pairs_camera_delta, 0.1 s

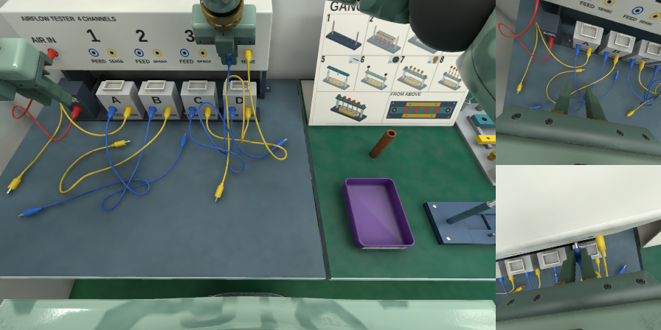R -42 -238 521, 0 17 99, 100 1 0, 12. L -341 -118 413, 0 19 98, 100 0 0, 26. Base. Head 0 59. Camera 507, 0 -51 -86

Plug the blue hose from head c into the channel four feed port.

R: position x=+0 y=-8 z=+4 rotation rx=+0.1 ry=-0.1 rz=+0.0 grip=-12 | L: position x=+0 y=+0 z=+0
